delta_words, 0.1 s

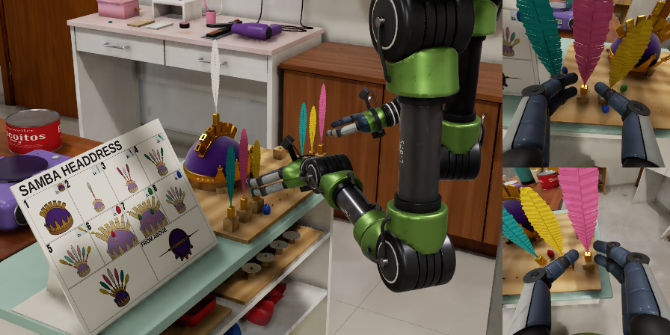R 219 701 1930, -78 41 47, 51 0 86, 21, tips 0 -20 145, 12 19 147, -12 18 147. L 16 702 1594, -79 41 46, 51 0 86, 24, tips 0 21 146, 12 -20 147, -12 -20 147. Base. Camera 816, 0 39 92, 100 0 0

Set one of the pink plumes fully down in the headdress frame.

R right 1 down 28 open 1t500501500i500500500m500500500 L down 28 close 1t500501500i500500500m500500500 B500500500
